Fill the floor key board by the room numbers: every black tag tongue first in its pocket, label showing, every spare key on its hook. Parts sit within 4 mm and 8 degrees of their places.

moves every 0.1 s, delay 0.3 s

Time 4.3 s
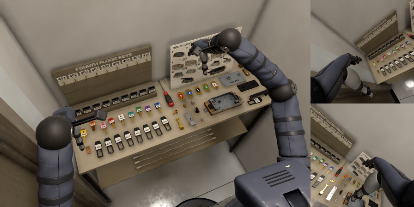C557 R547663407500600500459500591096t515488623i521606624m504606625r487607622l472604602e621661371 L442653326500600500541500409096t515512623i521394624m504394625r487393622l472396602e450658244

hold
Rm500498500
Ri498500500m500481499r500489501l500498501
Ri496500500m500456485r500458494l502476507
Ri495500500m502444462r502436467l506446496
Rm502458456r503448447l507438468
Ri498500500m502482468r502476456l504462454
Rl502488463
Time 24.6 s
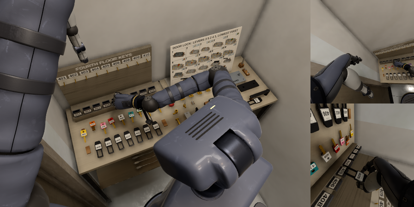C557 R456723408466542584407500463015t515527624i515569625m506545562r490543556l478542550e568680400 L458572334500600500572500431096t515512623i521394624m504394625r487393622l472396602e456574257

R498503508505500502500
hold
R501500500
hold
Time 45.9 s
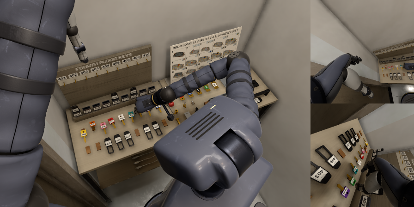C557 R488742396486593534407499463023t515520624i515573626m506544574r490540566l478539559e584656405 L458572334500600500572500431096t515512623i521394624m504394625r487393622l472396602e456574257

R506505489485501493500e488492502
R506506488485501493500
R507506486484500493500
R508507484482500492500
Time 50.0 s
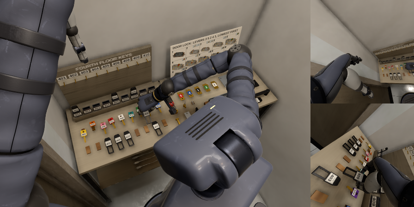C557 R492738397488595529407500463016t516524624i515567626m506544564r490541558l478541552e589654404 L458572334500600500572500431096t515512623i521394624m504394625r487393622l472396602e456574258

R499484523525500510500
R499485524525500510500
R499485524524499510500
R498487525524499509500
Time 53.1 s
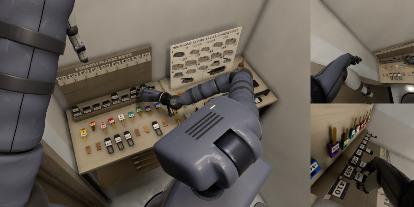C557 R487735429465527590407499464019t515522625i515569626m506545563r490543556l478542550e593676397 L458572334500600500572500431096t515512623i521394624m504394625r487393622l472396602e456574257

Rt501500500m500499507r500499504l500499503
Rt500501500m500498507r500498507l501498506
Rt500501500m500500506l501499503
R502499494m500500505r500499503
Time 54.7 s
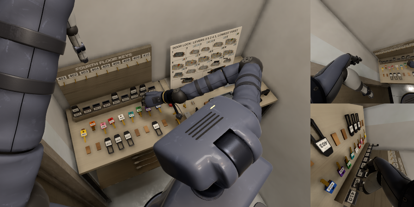C557 R496739409476577558408500461023t515520625i515574626m506543574r490541566l478539559e598659400 L458572334500600500572500431096t515512623i521394624m504394625r487393622l472396602e456574257

R506505487485500493500e480475508
R504504491489500495500
R504504491490500496500
R504503494491500495500e478479504
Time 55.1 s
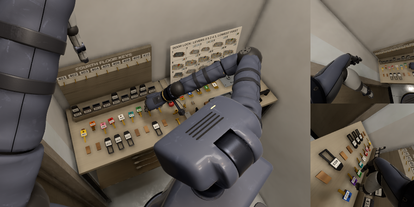C557 R500742400487594531408501460023t515520625i515574626m506543574r490541566l478539559e591649403 L458571334500600500572500431096t515512623i521394624m504394625r487393622l472396602e455573257

R504503495492500495500e487490502
R505505490488500494500e502510500
R508507484482500492500e513528499
R510508482478499491500e512532497
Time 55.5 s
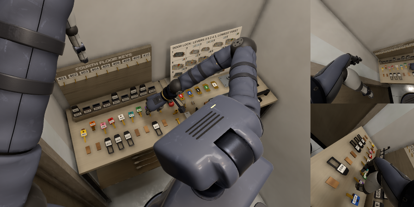C557 R502744397493598518408501460023t515520625i515574626m506543574r490541566l478539559e584641405 L458572334500600500572500431096t515512623i521394624m504394625r487393622l472396602e456574257

R510507483479499491500e504528498
R507506485483499493500e497516500
R504505489488500495500e496511500
R501502494493500497500e497507500
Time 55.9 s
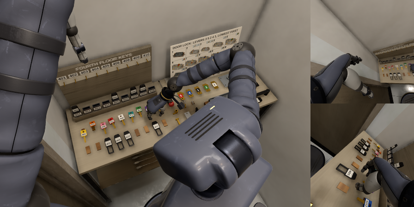C557 R506747389504600492409501459023t515520625i515574626m506543574r490541566l478539559e588653404 L458571334500600500572500431096t515512623i521394624m504394625r487393622l472396602e456574257

Re498503500
hold
hold
hold
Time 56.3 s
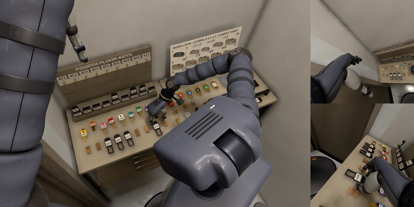C557 R508748385511597477409500458023t515520625i515574626m506543574r490541566l478539559e587656404 L458572334500600500572500431096t515512623i521394624m504394625r487393622l472396602e456574257

hold
hold
hold
hold
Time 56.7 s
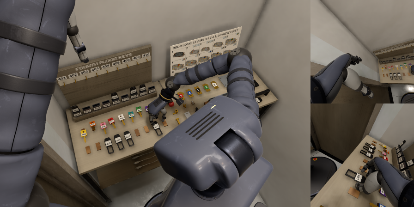C557 R508748385511597477409500458023t515520625i515574626m506543574r490541566l478539559e587656404 L458572334500600500572500431096t515512623i521394624m504394625r487393622l472396602e456574257

R495511500
R490521500500501500500
R491524500
R495519501
R499511500
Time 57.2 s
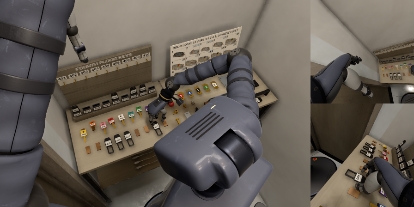C557 R506751385511597477409500458023t515520625i515574626m506543574r490541566l478539559e583659404 L458571334500600500572500431096t515512623i521394624m504394625r487393622l472396602e456574257

hold
hold
hold
Rt500505500i500494500
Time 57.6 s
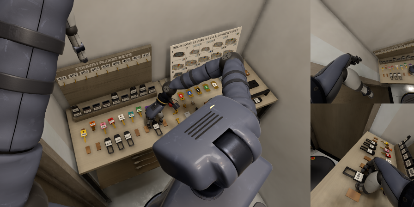C557 R504758385511597476409500459023t515520625i515574626m506543574r490541566l478539559e581662404 L458572334500600500572500431096t515512623i521394624m504394625r487393622l472396602e456574257

hold
Rt500505500i500493500
Rt500501500i500497500
Rt500506499i501493498m500501499
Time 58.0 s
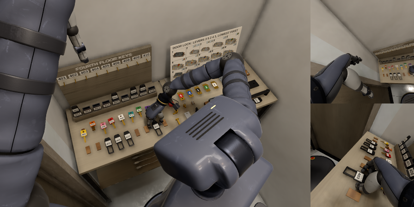C557 R505758385511597477409500459020t515522625i515571626m506543574r490541566l478539559e581662404 L458572334500600500572500431096t515512623i521394624m504394625r487393622l472396602e456574257

Rt501511497i502488496m500500497r500500497l501501498
R500498500t501515496i502485496
R499488500t501515496m500500497r500500497l501501497e502491501
R496477500502500501500m500500497r500500497l501500497e503483502
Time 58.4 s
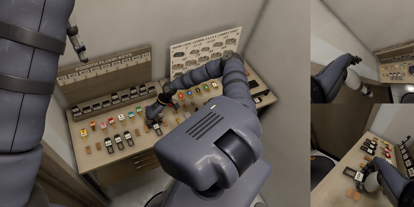C557 R505758385511597477409500459017t515524625i515568625m506543573r490541565l479539559e581662404 L458572334500600500572500431096t515512623i521394624m504394625r487393622l472396602e456574257

R484473501508500504500m500500497e498479503
R472476502514500506500i502485496m500500497r500500497l500500498e488478504
R466481503517500507500e480479504
R465485503518501507500m500500497r500501497l500500498e470473504 Le499500499
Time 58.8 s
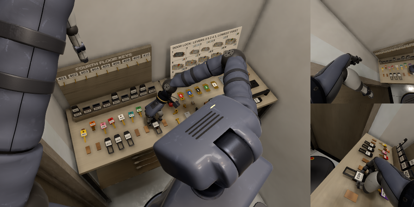C557 R502750386508598482409500459016t515525624i515568626m506543569r490541561l479540555e582656405 L458572334500600500572500431096t515512623i521394624m504394625r487393622l472396602e456574257

R467487502517501507500e463468502
R473489501514500506500m500500497r500501497l500501498e470478500
R479491501511500505500
R482492501510500505500
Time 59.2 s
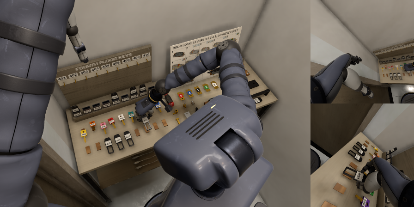C557 R487744388498600507408501460015t515525624i515568626m506543566r490541558l479540553e569645407 L458572334500600500572500431096t515512623i521394624m504394625r487393622l472396602e455574257

R482493503510500505500m500501498r500501499l500501499e507524500 Le500500500
R475491504514500506500
R464487505519501509500
R455484504523501511500
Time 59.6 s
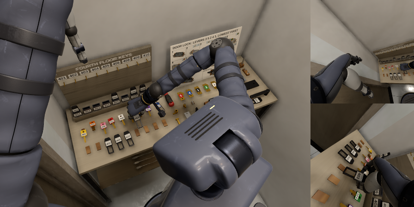C557 R478740389491597522409501460016t515525624i515568626m506544564r490542556l478541552e567648407 L458572334500600500572500431096t515512623i521394624m504394625r487393622l472396602e456574257

R452483504524501511500
R452483504524501511500
R454484504524500511500
R455486505524500511500e463516489
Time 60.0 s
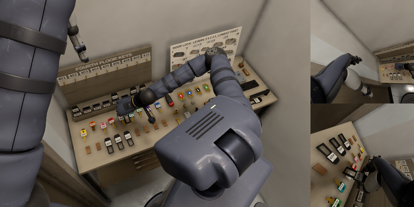C557 R460733393480584551408501461016t515525624i515568626m506544563r490542556l478541551e560659406 L458572334500600500572500431096t515512623i521394624m504394625r487393622l472396602e456574257

R454486505525501511500
R456489508525501511500
R462493513524500510500
R473499518520500508500
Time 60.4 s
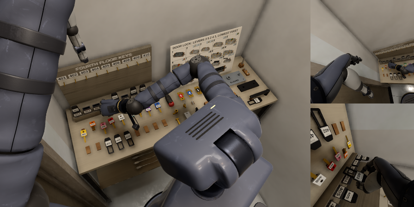C557 R440726396470557576407500463016t515525624i515568626m506544563r490542556l478541551e544667401 L458572334500600500572500431096t515512623i521394624m504394625r487393622l472396602e456574257

R485503518515500506500
R494504514510500504500
hold
hold
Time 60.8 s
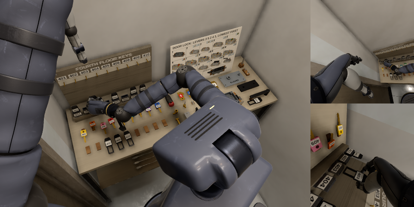C557 R428723403465530589407500464016t515525624i515568626m506544563r490542556l478541551e535674396 L457572334500600500572500431096t515512623i521394624m504394625r487393622l472396602e456574257

hold
R500506500500499500500e499499500
R500513501499499500500
R500517501
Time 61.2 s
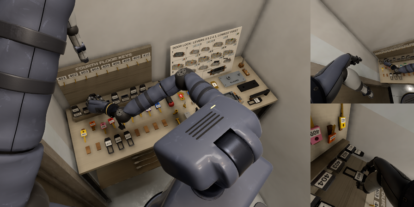C557 R427724405465526590407500464016t515525624i515568626m506544563r490542556l478541551e535676395 L458572334500600500572500431096t515512623i521394624m504394625r487393622l472396602e456574257

R500520500
R500520499
R500518499
R500510500
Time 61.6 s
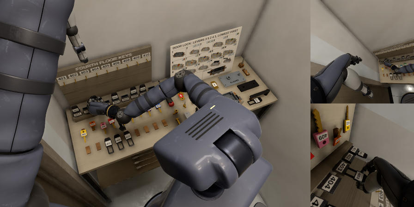C557 R427730405464527589407499463016t515525624i515568626m506544563r490542556l478541551e534679394 L458572334500600500572500431096t515512623i521394624m504394625r487393622l472396602e456574257

R500503500
hold
hold
Rt501507499i501492499
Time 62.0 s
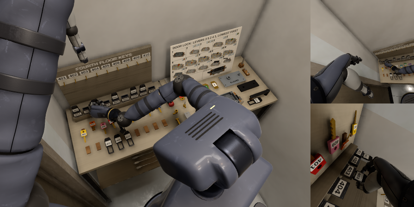C557 R427735405464526589407499463016t515525624i515568626m506544563r490542556l478541551e534682392 L458572334500600500572500431096t515512623i521394624m504394625r487393622l472396602e456574257

Rt500501500i500499500
Rt500498500i500501500
Rt500497500i500503500
Rt500497500i500503500
hold
Rt500499500i500502500m500499504r500500503l500499501
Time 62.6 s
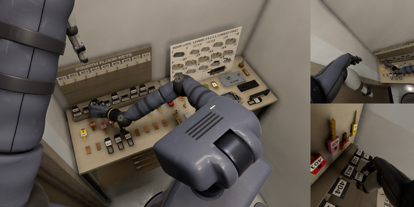C557 R427735405464527589407499463019t515523624i515569626m506544563r490542556l478541551e534682392 L458572334500600500572500431096t515512623i521394624m504394625r487393622l472396602e456574257

Rm500498507r500499504l501498505
Rm500498507r500497504l500499504
Rm500500506r500499505l500499503
R503500494m500501505l500500502
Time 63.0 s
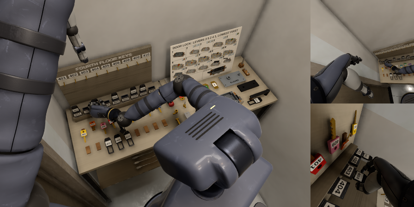C557 R427735405464527589407499463022t515521624i515572626m506544565r490542557l478541552e534682392 L458572334500600500572500431096t515512623i521394624m504394625r487393622l472396602e456574257

R507499485r500500504
R509499479495500498500l501500502e503496503
R510499478487500495500r500500502e503490506
R509500480481500492500m500500501r500500502l500500502e504485509
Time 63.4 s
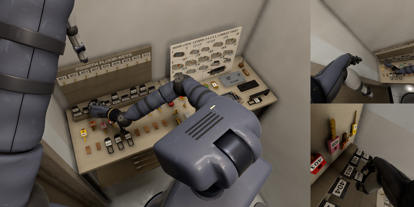C557 R428735403464527589407499463022t515521624i515573626m506543573r490541563l478540556e534682392 L458572334500600500572500431096t515512623i521394624m504394625r487393622l472396602e456574257

R508501483477500490500l500500502
R508502484476500489500
R509504483476500489500
R509505481475500490500
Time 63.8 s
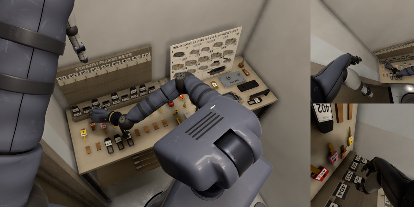C557 R432736394467547582407499463022t515521624i515573626m506543574r490540566l478539558e536677395 L458572334500600500572500431096t515512623i521394624m504394625r487393622l472396602e456574258

R510506480475500490500e500480506
R510507479475500489500
R510507479475500489500
R510508479475500489500
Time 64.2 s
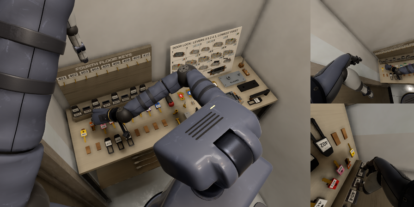C557 R436739386476577559407499463022t515521624i515573626m506543574r490540566l479539559e537669398 L458572334500600500572500431096t515512623i521394624m504394625r487393622l472396602e456574257

R511508480475500489500
R511508480476500490500e497493500
R510509480476500490500e502508499
R510510481476500489500e504521497
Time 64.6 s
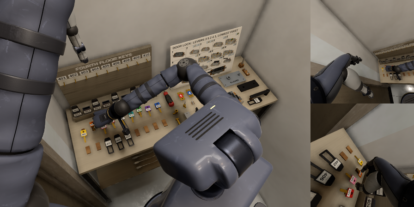C557 R441743375489596527407500462022t515521624i515573626m506543574r490540566l479539559e535662399 L458572334500600500572500431096t515512623i521394624m504394625r487393622l472396602e456574257

R509508482477500490500e505525496
R507506485481500493500
R505504489488500495500
R503502494493500497500
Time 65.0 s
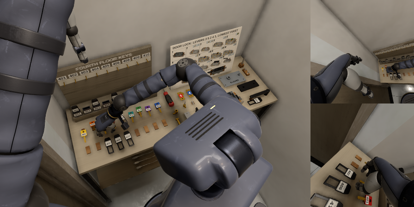C557 R445747366504600492407501462022t515521624i515573626m506543574r490540566l479539559e536669398 L458572334500600500572500431096t515512623i521394624m504394625r487393622l472396602e456574257

hold
hold
hold
hold
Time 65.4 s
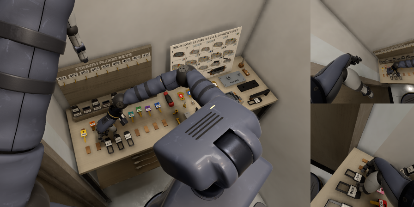C557 R447749361510597476407500462022t515521624i515573626m506543574r490540566l479539559e536673397 L458572334500600500572500431096t515512623i521394624m504394625r487393622l472396602e456574258

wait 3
R494511500
R489521501501501500500
R491524500
R496519500
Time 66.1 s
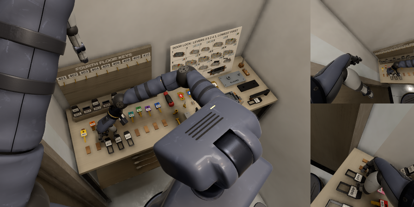C557 R446750361510597476407500462022t515521624i515573626m506543574r490540566l479539559e536675396 L458572334500600500572500431096t515512623i521394624m504394625r487393622l472396602e456574258

R500511500
R500503500
Ri500500499
hold
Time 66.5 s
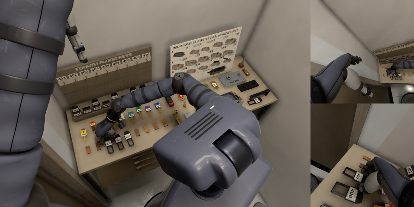C557 R444758362510597477407500463022t515521624i515573626m506543574r490540566l479539559e533680392 L457572334500600500572500431096t515512623i521394624m504394625r487393622l472396602e456574258

Rt500504500i500494500
Rt500505500i500496500
Ri500496500
R501500500t499500500
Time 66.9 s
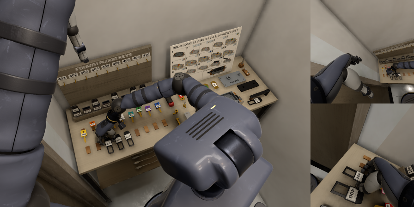C557 R444758362510597477407500463021t515521624i515572625m506543574r490540566l479539559e533680392 L458572334500600500572500431096t515512623i521394624m504394625r487393622l472396602e456574258

Rt500505499i500493499m500500499r500500499
Rt501510497i501488497m500500497r500500497l500500498
R500498500t502515496i502485496l501500497
R500488500t501514497m500500497r500500497
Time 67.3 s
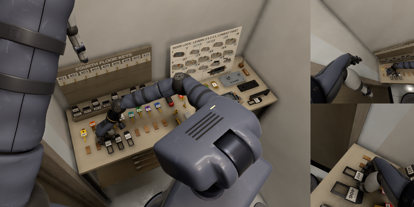C557 R444758362510597477407500463017t515524624i515569625m506543574r490540566l479539559e533680392 L458572334500600500572500431096t515512623i521394624m504394625r487393622l472396602e456574258

R498477501501500501500t501514497m500500497r500500497l501501498e501481508
R494473506508500504500m500500497l500500498
R490474511516500506500m500500497r500500497l500500498
R487478514521500508500
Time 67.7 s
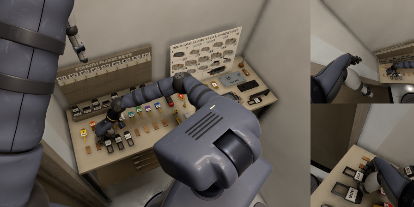C557 R444753362509597477407500463016t515525624i515568625m507543570r490540563l479540556e533676394 L458572334500600500572500431096t515512623i521394624m504394625r487393622l472396602e456574257

R485481515523500509500m500500497r500500497l500501498
R485482515524500510500
R485482515524500510500m500500497r500501497l500501498
R485483516524500510500
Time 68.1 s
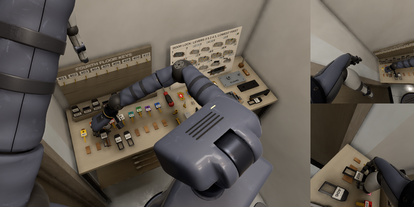C557 R438744369498600506407501463016t515525624i515568625m507543567r491540560l479540554e530661397 L458572334500600500572500431096t515512623i521394624m504394625r487393622l472396602e456574257

R484484517524500510500
R484484517524500510500m500501499r499501499l500501499
R484484517524500510500
R485484517524500510500
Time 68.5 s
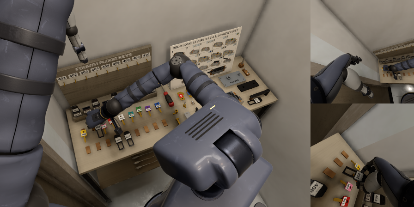C557 R431736377485591540407500463016t515525624i515568625m507543564r491541557l479541552e528658396 L458572334500600500572500431096t515512623i521394624m504394625r487393622l472396602e456574257

R485485517524500510500m500501499r500502499l500500499
R484485517524500510500e491507493
R484487518524500510500e490507492
R484490521524500510500e490511491
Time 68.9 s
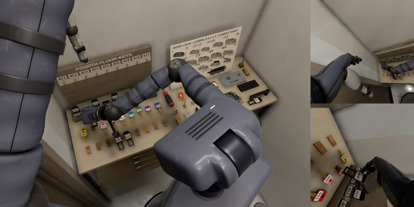C557 R424729385474569568407500464016t515525624i515568625m507544563r490542556l478542551e525662394 L458572334500600500572500431096t515512623i521394624m504394625r487393622l472396602e456574257

R486495523523500509500e492514491
R489500522518500507500
R492503518513500505500
R496503510507500503500
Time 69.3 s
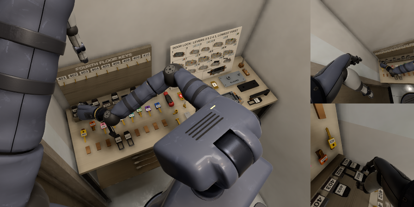C557 R417723395467537587407500464016t515525624i515568625m507545563r490543556l478542551e521666391 L458572334500600500572500431096t515512623i521394624m504394625r487393622l472396602e456574258

hold
hold
hold
R501506501
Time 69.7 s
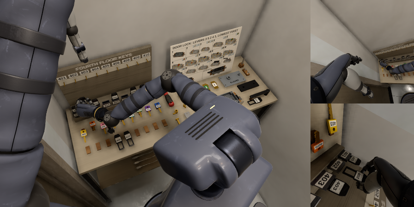C557 R415724400465525590407500464016t515525624i515568625m507545563r490543556l478542551e520670389 L458572334500600500572500431096t515512623i521394624m504394625r487393622l472396602e456574258

R501512501499499501500
R500517500
R499519500
R499520499
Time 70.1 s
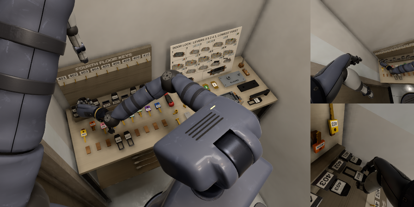C557 R415726400465525590407500464016t515525624i515568625m507545563r490543556l478542551e520672388 L458572334500600500572500431096t515512623i521394624m504394625r487393622l472396602e456574258

R500517499e496509493
R500510500
hold
hold
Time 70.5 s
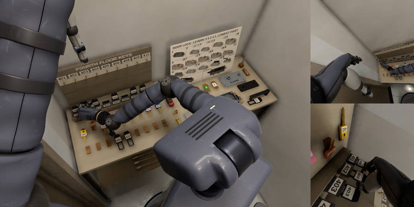C557 R415734400464526590407499463016t515525624i515568625m507545563r490543556l478542551e519677385 L458572334500600500572500431096t515512623i521394624m504394625r487393622l472396602e456574258

hold
Rt501507499i501493499
Rt499500500i500499500
Rt500499500i500501500
Rt500497500i500503500
hold
